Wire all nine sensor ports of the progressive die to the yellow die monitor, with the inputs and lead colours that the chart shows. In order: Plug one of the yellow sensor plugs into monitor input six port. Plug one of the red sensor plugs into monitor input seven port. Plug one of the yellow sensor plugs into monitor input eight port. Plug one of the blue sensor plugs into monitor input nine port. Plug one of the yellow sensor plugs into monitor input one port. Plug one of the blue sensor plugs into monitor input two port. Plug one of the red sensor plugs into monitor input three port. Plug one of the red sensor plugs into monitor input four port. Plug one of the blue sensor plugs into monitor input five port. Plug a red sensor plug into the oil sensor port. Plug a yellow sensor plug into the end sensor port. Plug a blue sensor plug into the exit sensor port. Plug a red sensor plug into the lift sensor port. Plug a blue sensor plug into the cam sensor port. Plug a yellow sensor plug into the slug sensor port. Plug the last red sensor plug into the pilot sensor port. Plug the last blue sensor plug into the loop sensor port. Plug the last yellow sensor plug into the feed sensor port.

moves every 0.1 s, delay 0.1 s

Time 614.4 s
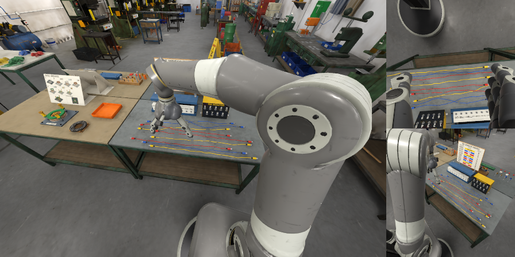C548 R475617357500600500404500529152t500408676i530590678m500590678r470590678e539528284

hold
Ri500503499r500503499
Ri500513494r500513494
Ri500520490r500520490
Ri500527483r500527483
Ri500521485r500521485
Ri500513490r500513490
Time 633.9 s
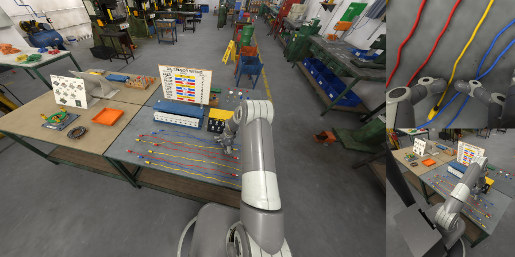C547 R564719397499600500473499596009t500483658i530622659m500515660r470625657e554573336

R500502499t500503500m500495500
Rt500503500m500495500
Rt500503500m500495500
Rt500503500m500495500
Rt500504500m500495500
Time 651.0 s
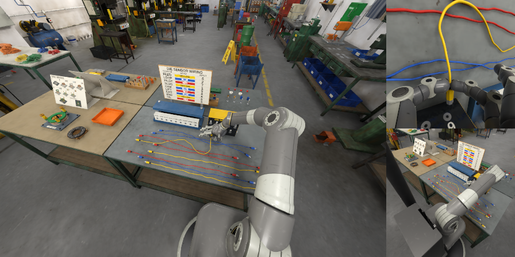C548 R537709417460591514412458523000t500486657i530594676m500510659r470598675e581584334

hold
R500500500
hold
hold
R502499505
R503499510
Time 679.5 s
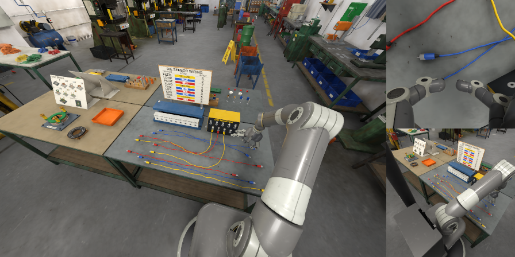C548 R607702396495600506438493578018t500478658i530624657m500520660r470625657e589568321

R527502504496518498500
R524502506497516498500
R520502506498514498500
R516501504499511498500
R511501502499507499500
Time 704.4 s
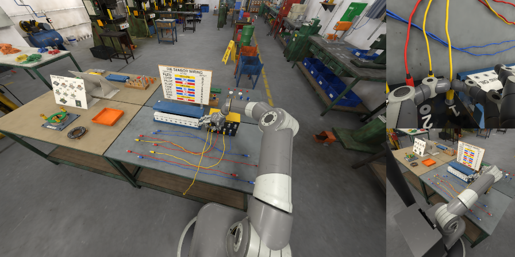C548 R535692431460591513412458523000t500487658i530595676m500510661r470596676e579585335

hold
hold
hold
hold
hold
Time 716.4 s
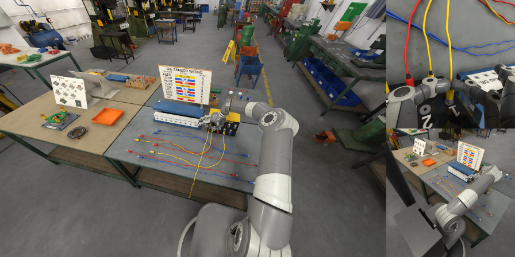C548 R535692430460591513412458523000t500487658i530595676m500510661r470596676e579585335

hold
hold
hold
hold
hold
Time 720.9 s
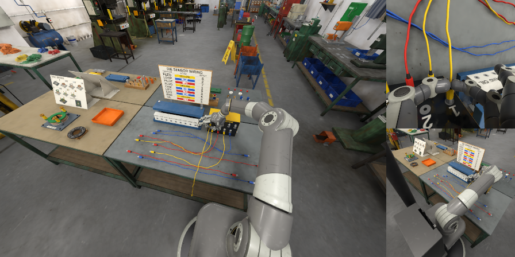C548 R535692430460591513412458523000t500487658i530595676m500510661r470596676e579585335

hold
hold
hold
hold
hold
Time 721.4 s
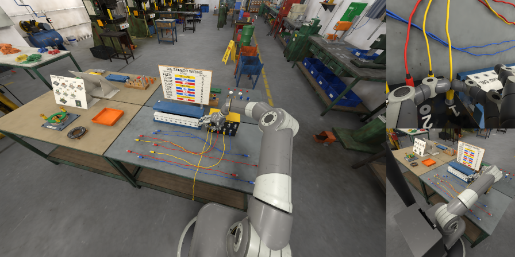C548 R535692430460591513412458523000t500487658i530595676m500510661r470596676e579585335

hold
hold
hold
hold
hold
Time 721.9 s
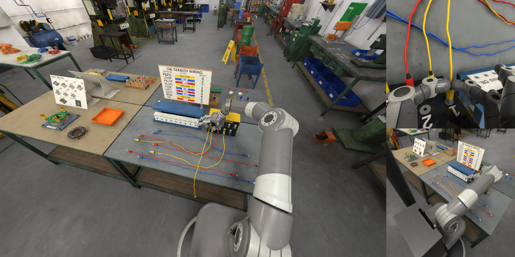C548 R535692430460591513412458523000t500487658i530595676m500510661r470596676e579585335

hold
hold
hold
hold
hold
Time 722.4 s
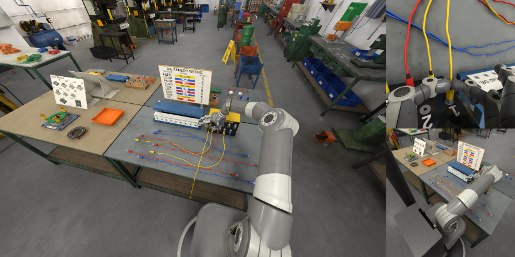C548 R535692430460591513412458523000t500487658i530595676m500510661r470596676e579585335

hold
hold
hold
hold
hold
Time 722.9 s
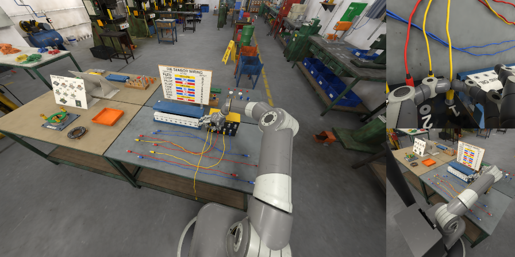C548 R535692430460591513412458523000t500487658i530595676m500510661r470596676e579585335

hold
hold
hold
hold
hold
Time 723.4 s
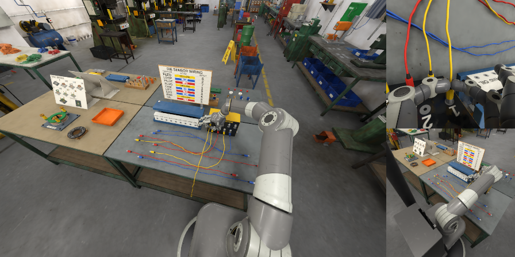C548 R535692430460591513412458523000t500487658i530595676m500510661r470596676e579585335

hold
hold
hold
hold
hold
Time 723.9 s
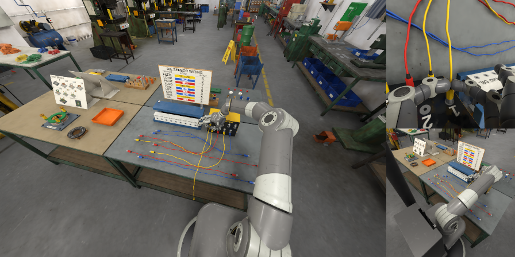C548 R535692430460591513412458523000t500487658i530595676m500510661r470596676e579585335

hold
hold
hold
hold
hold
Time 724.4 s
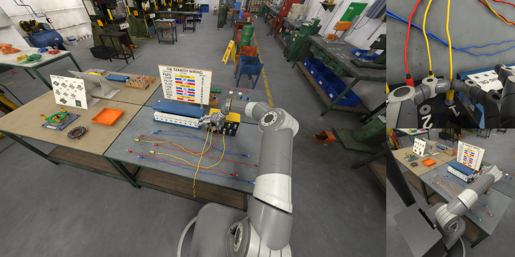C548 R535692430460591513412458523000t500487658i530595676m500510661r470596676e579585335

hold
hold
hold
hold
hold
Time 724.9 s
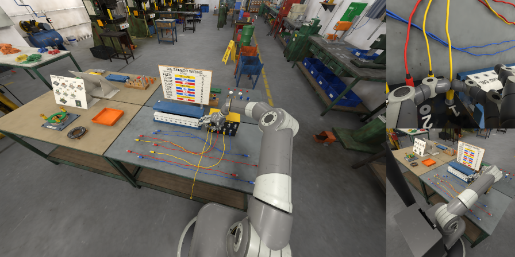C548 R535692430460591513412458523000t500487658i530595676m500510661r470596676e579585335

hold
hold
hold
hold
hold
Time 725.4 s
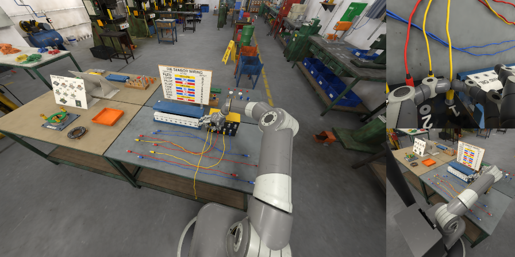C548 R535692430460591513412458523000t500487658i530595676m500510661r470596676e579585335

hold
hold
hold
hold
hold
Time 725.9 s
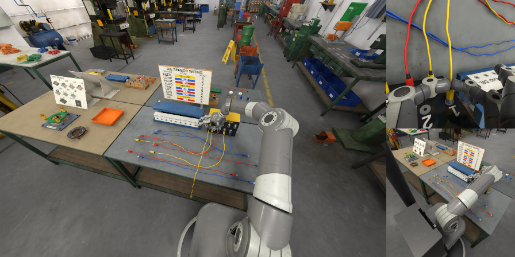C548 R535692430460591513412458523000t500487658i530595676m500510661r470596676e579585335

hold
hold
hold
hold
hold
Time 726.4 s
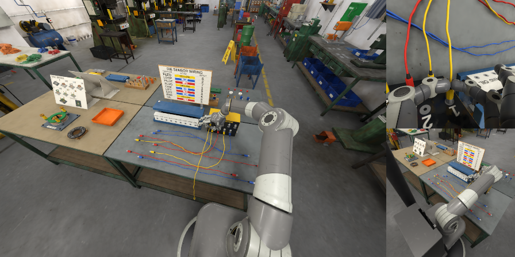C548 R535692430460591513412458523000t500487658i530595676m500510661r470596676e579585335

hold
hold
hold
hold
hold
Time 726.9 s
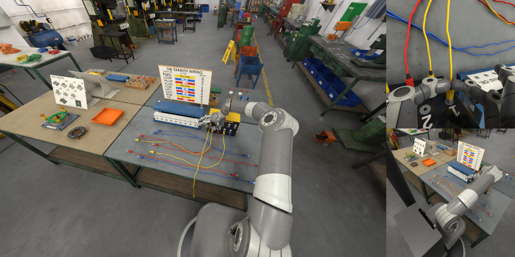C548 R535692430460591513412458523000t500487658i530595676m500510661r470596676e579585335

hold
hold
hold
hold
hold
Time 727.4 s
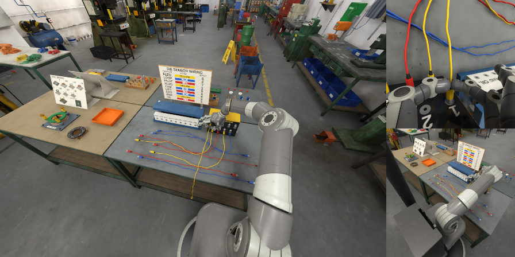C548 R535692430460591513412458523000t500487658i530595676m500510661r470596676e579585335

hold
hold
hold
hold
hold
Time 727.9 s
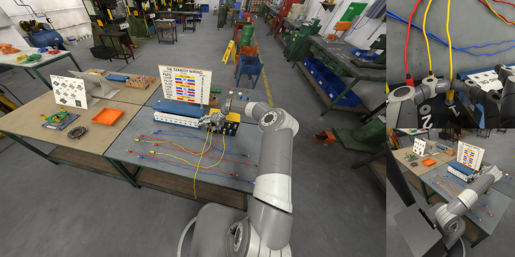C548 R535692430460591513412458523000t500487658i530595676m500510661r470596676e579585335

hold
hold
hold
hold
hold
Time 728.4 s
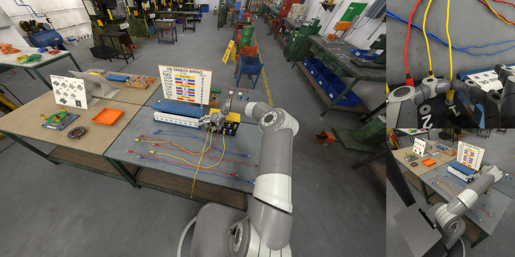C548 R535692430460591513412458523000t500487658i530595676m500510661r470596676e579585335

hold
hold
hold
hold
hold
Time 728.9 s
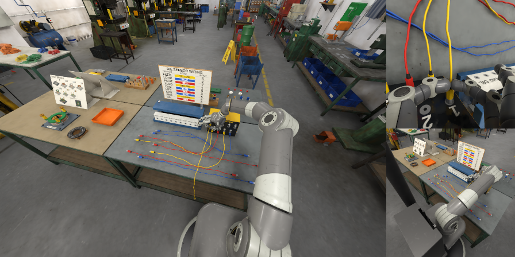C548 R535692430460591513412458523000t500487658i530595676m500510661r470596676e579585335

hold
hold
hold
hold
hold
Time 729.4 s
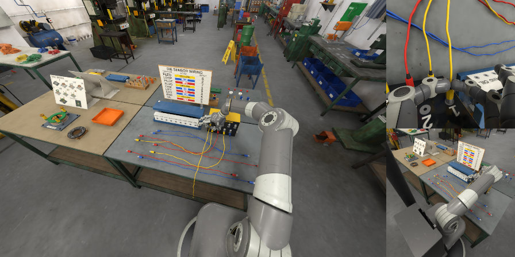C548 R535692430460591513412458523000t500487658i530595676m500510661r470596676e579585335

hold
hold
hold
hold
hold
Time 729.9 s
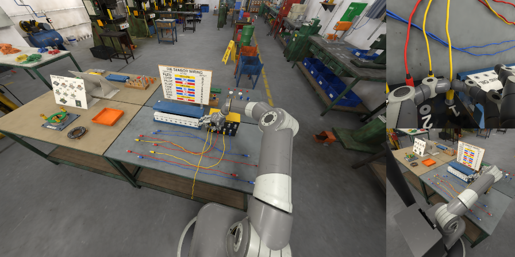C548 R535692430460591513412458523000t500487658i530595676m500510661r470596676e579585335

hold
hold
hold
hold
hold
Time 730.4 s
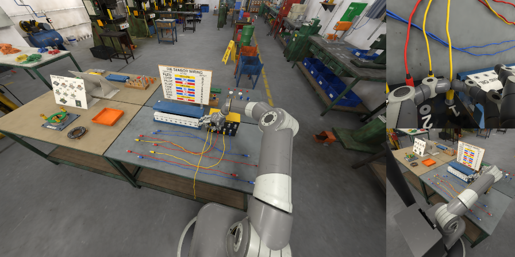C548 R535692430460591513412458523000t500487658i530595676m500510661r470596676e579585335

hold
hold
hold
hold
hold
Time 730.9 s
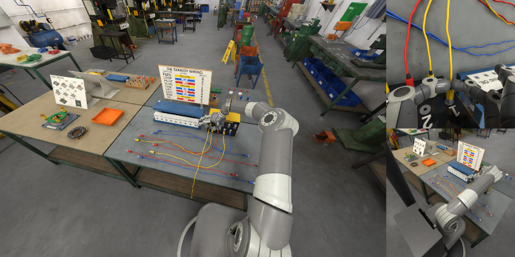C548 R535692430460591513412458523000t500487658i530595676m500510661r470596676e579585335

hold
hold
hold
hold
hold
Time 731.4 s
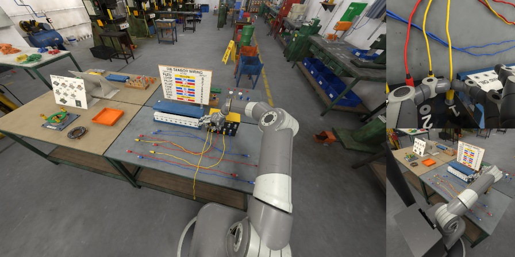C548 R535692430460591513412458523000t500487658i530595676m500510661r470596676e579585335

hold
hold
hold
hold
hold
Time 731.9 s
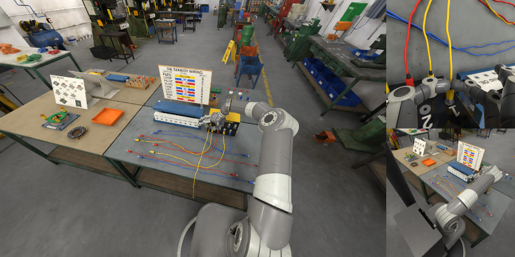C548 R535692430460591513412458523000t500487658i530595676m500510661r470596676e579585335

hold
hold
hold
hold
hold
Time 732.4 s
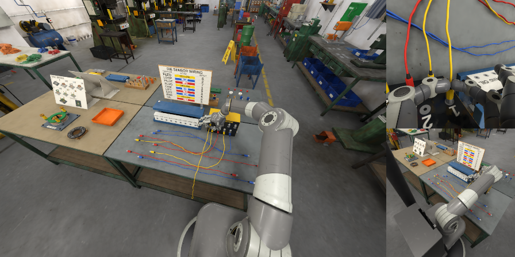C548 R535692430460591513412458523000t500487658i530595676m500510661r470596676e579585335

hold
hold
hold
hold
hold
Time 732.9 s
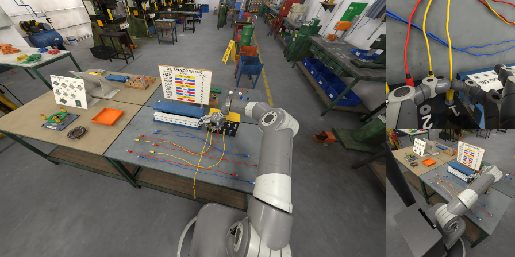C548 R535692430460591513412458523000t500487658i530595676m500510661r470596676e579585335

hold
hold
hold
hold
hold
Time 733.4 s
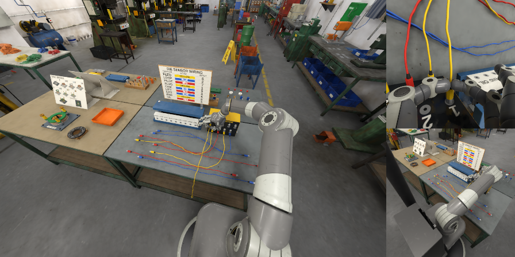C548 R535692430460591513412458523000t500487658i530595676m500510661r470596676e579585335

hold
hold
hold
hold
hold
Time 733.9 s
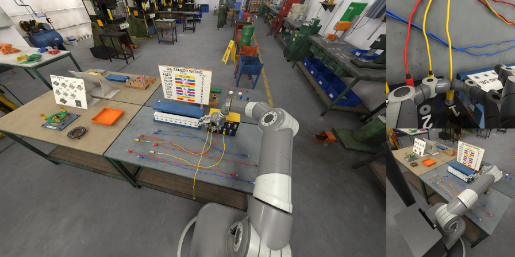C548 R535692430460591513412458523000t500487658i530595676m500510661r470596676e579585335

hold
hold
hold
hold
hold
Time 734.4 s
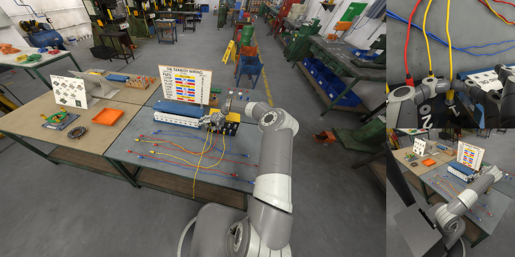C548 R535692430460591513412458523000t500487658i530595676m500510661r470596676e579585335

hold
hold
hold
hold
hold
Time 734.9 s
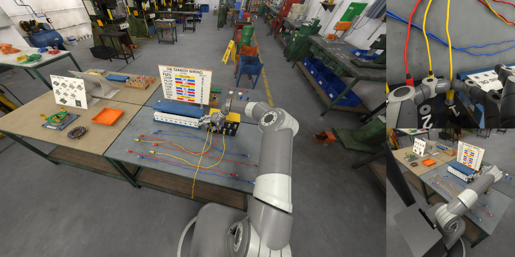C548 R535692430460591513412458523000t500487658i530595676m500510661r470596676e579585335

hold
hold
hold
hold
hold
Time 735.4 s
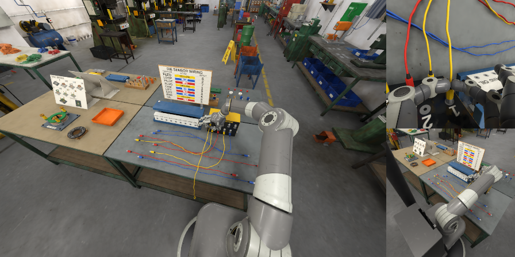C548 R535692430460591513412458523000t500487658i530595676m500510661r470596676e579585335

hold
hold
hold
hold
hold
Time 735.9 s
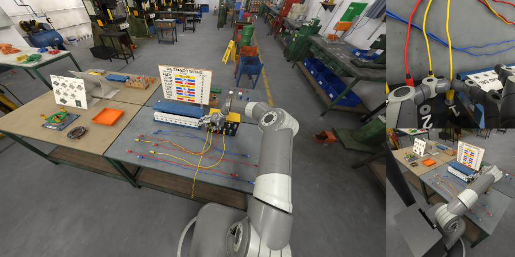C548 R535692430460591513412458523000t500487658i530595676m500510661r470596676e579585335

hold
hold
hold
hold
hold
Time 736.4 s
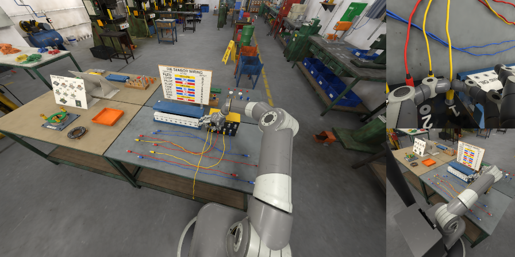C548 R535692430460591513412458523000t500487658i530595676m500510661r470596676e579585335

hold
hold
hold
hold
hold
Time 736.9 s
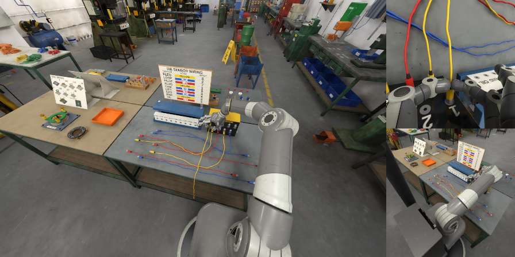C548 R535692430460591513412458523000t500487658i530595676m500510661r470596676e579585335

hold
hold
hold
hold
hold
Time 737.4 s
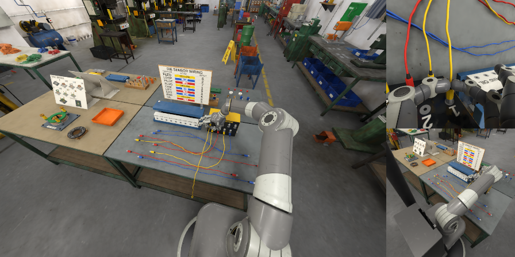C548 R535692430460591513412458523000t500487658i530595676m500510661r470596676e579585335

hold
hold
hold
hold
hold
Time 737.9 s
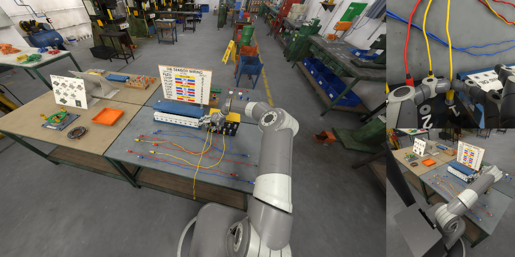C548 R535692430460591513412458523000t500487658i530595676m500510661r470596676e579585335

hold
hold
hold
hold
hold
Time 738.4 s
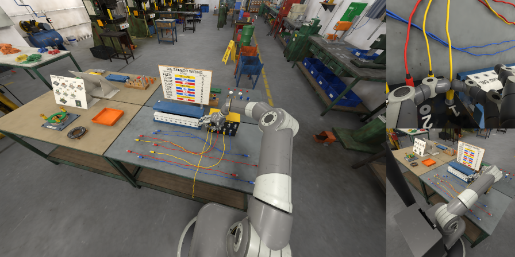C548 R535692430460591513412458523000t500487658i530595676m500510661r470596676e579585335

hold
hold
hold
hold
hold
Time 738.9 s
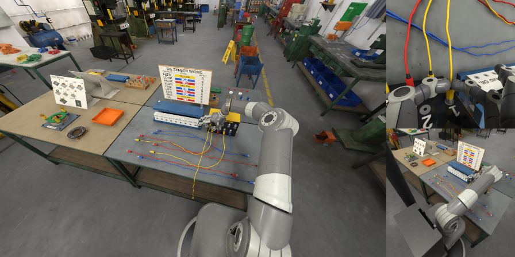C548 R535692430460591513412458523000t500487658i530595676m500510661r470596676e579585335

hold
hold
hold
hold
hold
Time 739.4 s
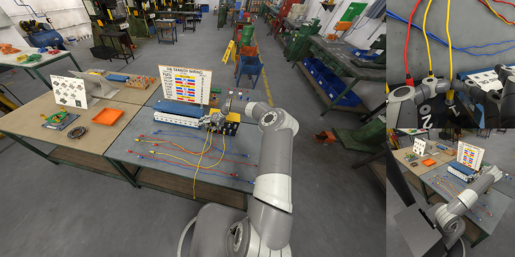C548 R535692430460591513412458523000t500487658i530595676m500510661r470596676e579585335

hold
hold
hold
hold
hold
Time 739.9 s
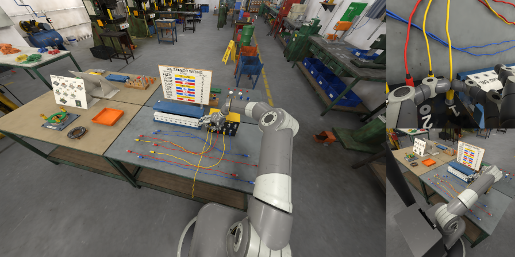C548 R535692430460591513412458523000t500487658i530595676m500510661r470596676e579585335

hold
hold
hold
hold
hold
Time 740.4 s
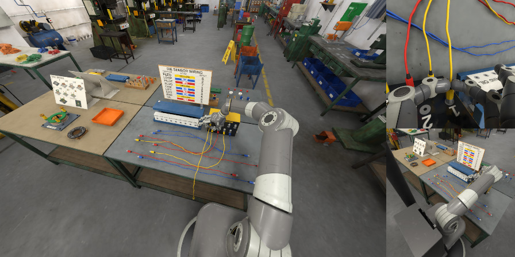C548 R535692430460591513412458523000t500487658i530595676m500510661r470596676e579585335

hold
hold
hold
hold
hold
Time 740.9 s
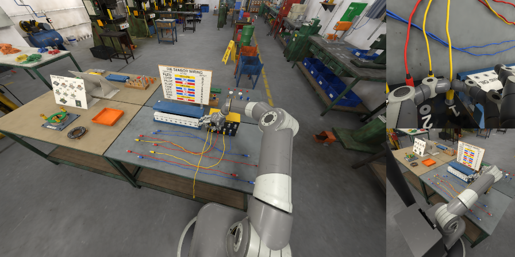C548 R535692430460591513412458523000t500487658i530595676m500510661r470596676e579585335

hold
hold
hold
hold
hold
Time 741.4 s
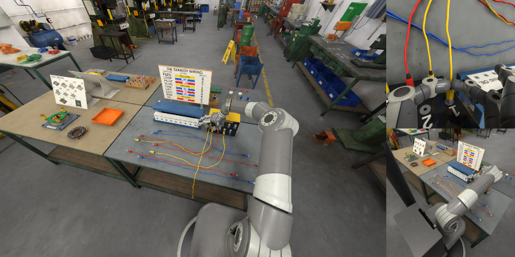C548 R535692430460591513412458523000t500487658i530595676m500510661r470596676e579585335

hold
hold
hold
hold
hold
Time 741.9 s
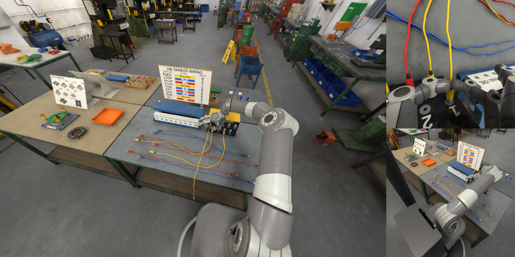C548 R535692430460591513412458523000t500487658i530595676m500510661r470596676e579585335

hold
hold
hold
hold
hold
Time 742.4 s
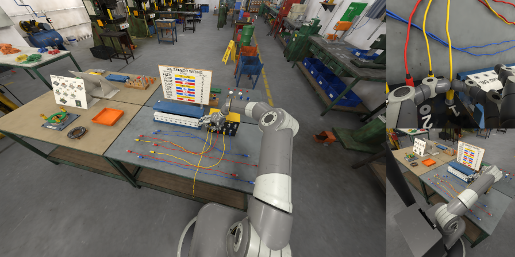C548 R535692430460591513412458523000t500487658i530595676m500510661r470596676e579585335

hold
hold
hold
hold
hold
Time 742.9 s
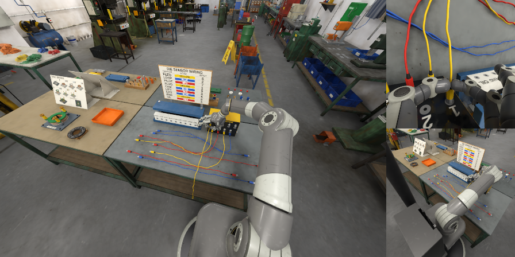C548 R535692430460591513412458523000t500487658i530595676m500510661r470596676e579585335

hold
hold
hold
hold
hold
